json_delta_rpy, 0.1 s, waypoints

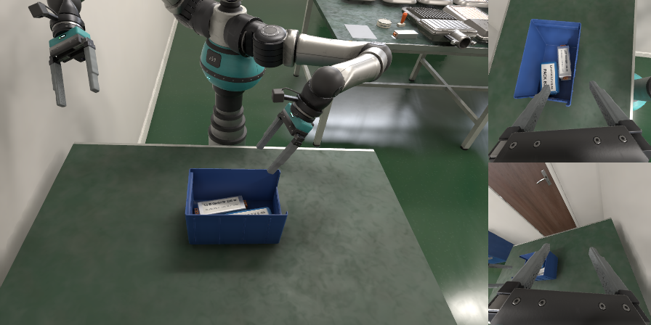R 563 93 328, 41 75 -52, 60 -65 -46, 80. L 277 401 174, 43 -26 -87, -53 -85 0, 80. Camera 793 753 737, -56 -46 -69, -68 73 7

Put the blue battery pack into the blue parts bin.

{"done": true}
